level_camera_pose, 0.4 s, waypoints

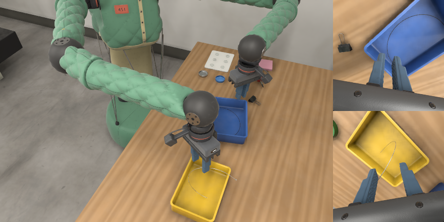R 80 680 439, 5 99 -9, -52 11 85, 40. L 265 718 765, 0 100 0, -91 0 -41, 14. Camera 841, -2 72 69, 100 3 0
R520670360505599491448511585040 L566680441500600500409500459014

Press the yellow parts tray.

R519681371500600499448501585030 L566679441500600500409500459014
